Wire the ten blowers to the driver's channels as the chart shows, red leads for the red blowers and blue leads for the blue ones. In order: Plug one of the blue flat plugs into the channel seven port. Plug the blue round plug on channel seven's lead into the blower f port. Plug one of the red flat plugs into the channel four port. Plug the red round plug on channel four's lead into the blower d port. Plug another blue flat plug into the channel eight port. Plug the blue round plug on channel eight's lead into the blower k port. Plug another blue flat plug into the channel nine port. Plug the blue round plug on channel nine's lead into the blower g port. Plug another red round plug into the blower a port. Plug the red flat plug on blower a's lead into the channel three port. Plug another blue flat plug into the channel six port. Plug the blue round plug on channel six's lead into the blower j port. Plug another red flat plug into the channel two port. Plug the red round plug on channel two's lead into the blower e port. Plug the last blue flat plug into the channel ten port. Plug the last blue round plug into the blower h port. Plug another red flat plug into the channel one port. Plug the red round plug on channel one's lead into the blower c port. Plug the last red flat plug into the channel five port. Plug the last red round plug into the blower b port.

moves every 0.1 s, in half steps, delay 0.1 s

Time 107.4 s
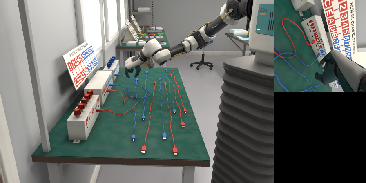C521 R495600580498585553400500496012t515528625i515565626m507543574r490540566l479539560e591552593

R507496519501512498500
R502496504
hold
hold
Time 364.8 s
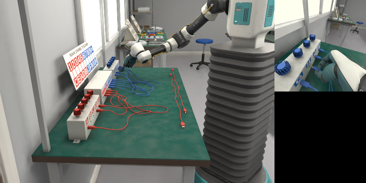C521 R476614666450587502503500600001t518534625i516556626m507545563r490543556l478542551e577563663

R501496498500492500500
R501496498
hold
Rt499512497
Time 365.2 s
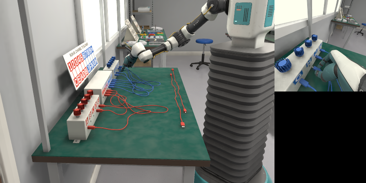C521 R476614667450587499497500600001t518534625i516556626m507545563r490543556l478542551e578561666

hold
hold
R498496499
R496498499497500500500
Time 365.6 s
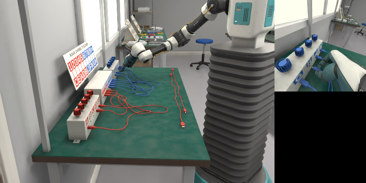C521 R476614667450587499497500600001t516534625i516556626m507545563r490543556l478542551e578561666

R496498499
R496496499
R494496501
R493496499
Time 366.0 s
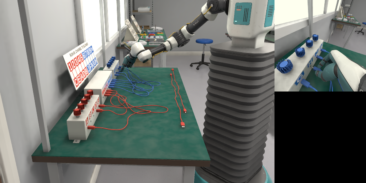C521 R475614666450587498497501600001t516534625i516556626m507545563r490543556l478542551e577561665

R491496498502504501500
R493496496502506501500
R495496496500504500500t501513496i502487495
Rt502516495i502485494
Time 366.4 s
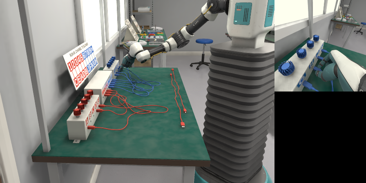C521 R473614667450587499499500600001t515535625i516557626m507545563r490543556l478542551e575563662

Rt502518494i503482493
Rt503520493i504481492
R497496497t504525490i505476489
R494496495500504500500t504530487i504471485
